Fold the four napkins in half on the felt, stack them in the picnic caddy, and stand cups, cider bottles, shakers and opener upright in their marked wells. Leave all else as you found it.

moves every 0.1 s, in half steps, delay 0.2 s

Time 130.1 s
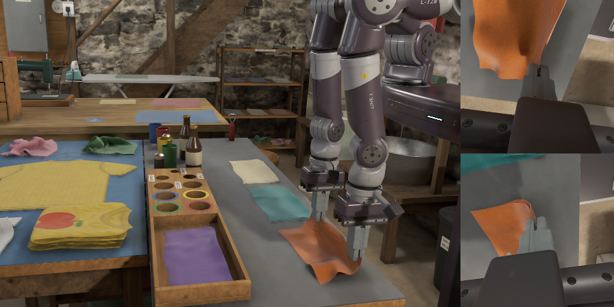C516 R558608498500600500597500522002e559480498 L569608451500600500597500523002e566480452

R475448495 L475448495
R470444495 L472444494
R466442495 L467442493498500501500
R463442494 L462442493
R459448495 L460448492
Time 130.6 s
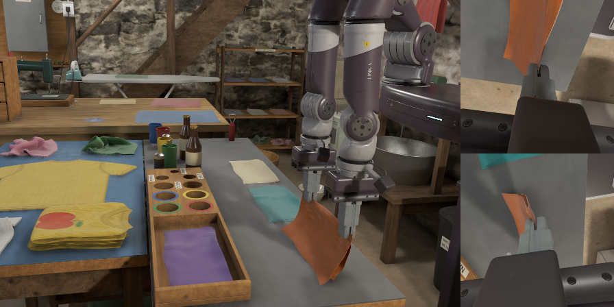C516 R551594496500600500597500522002e561466503 L562594450500600500597500523002e571466450

R456456494 L455454492
R453466493 L454466490
R453474493499500503500 L454476490501500502500
R451482492 L451482489500500504500
R450484490499500503500 L449484488
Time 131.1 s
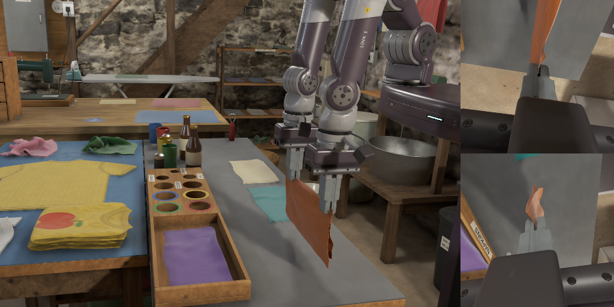C516 R539582494500600500597500522002e561460508 L550582447500600500597500523002e574459447

R449486488498500505500 L450486490500500504500
R451488489 L451488489500500504500
R453490488497500504500 L453490488498500505500
R453492488497500504500 L453492488
R454494490 L454494490500500504500
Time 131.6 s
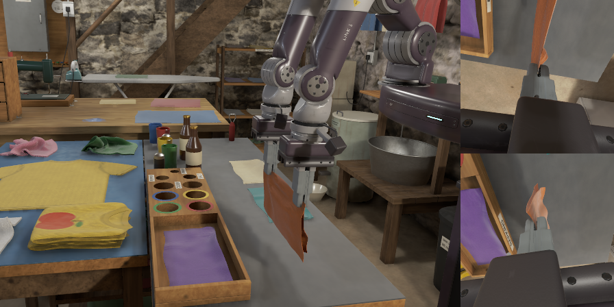C516 R524578491497600498597503522002e558461509 L536578444496600500597503522002e572460445

R457494491500500504500 L457494491500500504500
R459496490 L459494490
R463496490499500503500 L464498492499500503500
R479498495 L478498496
R495498498499500503500
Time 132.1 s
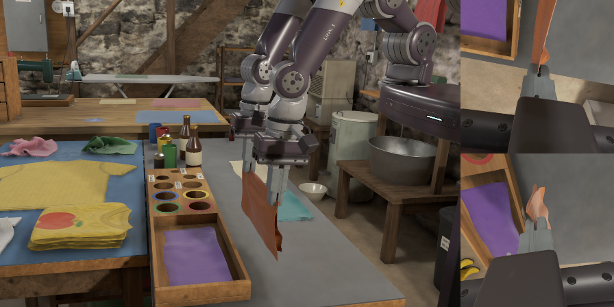C516 R512577488495600498597506522002e554466509 L523577441494600500597506522002e569465444

R503498501
hold
hold
hold
hold
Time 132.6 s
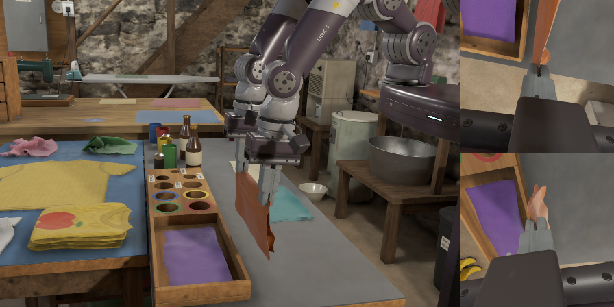C516 R510577488494600497597507522002e554466509 L521577441493600500597507522002e569465444

R501500502
hold
hold
hold
hold
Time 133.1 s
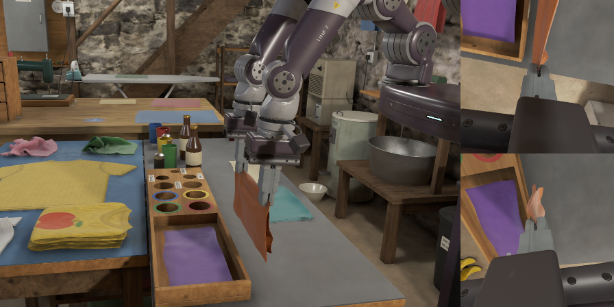C516 R510577488494600497597507522002e554467509 L521577440493600500597507522002e569465444

hold
hold
hold
hold
hold
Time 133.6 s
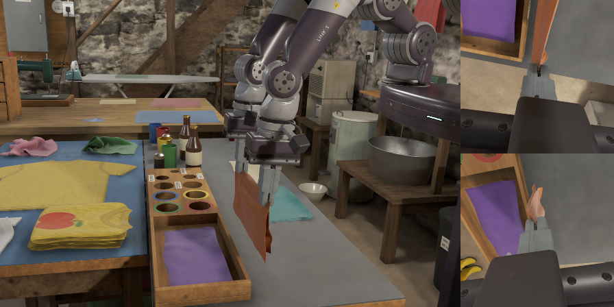C516 R510577488494600497597507522002e554467509 L521577440493600500597507522002e569465444

hold
hold
hold
hold
hold
